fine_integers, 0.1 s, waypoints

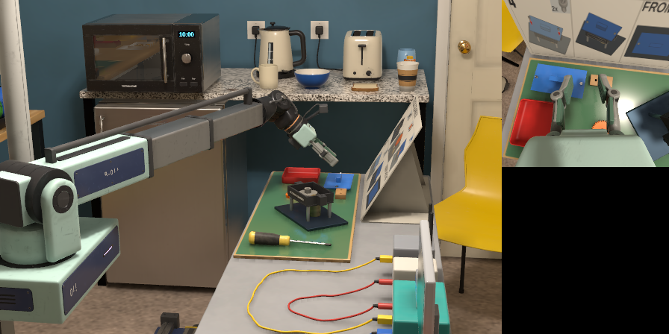R 578 856 112, 71 13 -69, 17 -98 -1, 43. Base. Camera 763 -1479 779, -17 94 -28, 98 17 -2
57786,85601,11238,-28129,-2411,-11965,4347,0,0,0

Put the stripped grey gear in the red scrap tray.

54450,69794,13238,-26221,-6384,-11665,3206,5,11,-1
